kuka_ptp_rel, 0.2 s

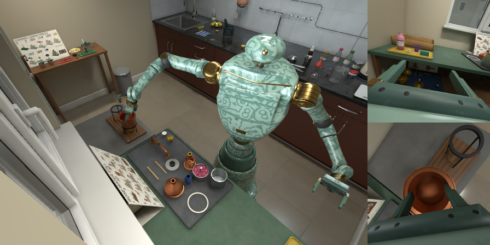R joints 63 98 -88 82 90 -52 -108, 320 -735 157, 19 -35 -91, -88 -47 -1, 76. L joints -33 28 31 80 -49 67 -142, 289 497 86, 95 -31 -7, -31 -95 -5, 110. Torso joints 359. Base. Camera 1023 107 1058, -63 -36 -69, -48 88 -2

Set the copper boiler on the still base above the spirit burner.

R: PTP_REL {A1 -0.57, A2 -0.64, A3 -0.65, A4 -0.83, A5 -0.29, A6 1.44, A7 -0.27}
R: GRIP(79.5)
L: PTP_REL {A1 -0.04, A2 -0.02, A3 0.02, A4 0.07, A5 0.00, A6 -0.02, A7 0.00}
